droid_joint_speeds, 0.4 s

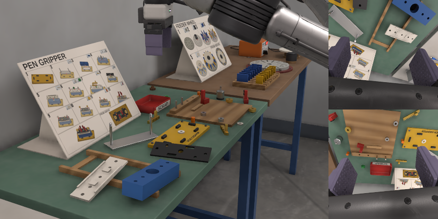R joints 142 61 -114 120 122 -98 56, 377 -294 339, 0 0 -100, 0 100 0, 94. L joints 116 25 -98 80 113 -98 55, 565 120 332, 0 0 -100, 0 100 0, 94. Torso joints 286. Base. Camera 333 1127 518, 20 -93 -32, -98 -21 0

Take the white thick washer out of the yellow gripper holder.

[0.00, 0.00, 0.00, 0.00, 0.00, 0.00, 0.00, 0.00, 0.00, 0.00, 0.00, 0.00, 0.00, 0.00, 0.00, 0.00, 0.000, -0.003, -0.013, 0.102]
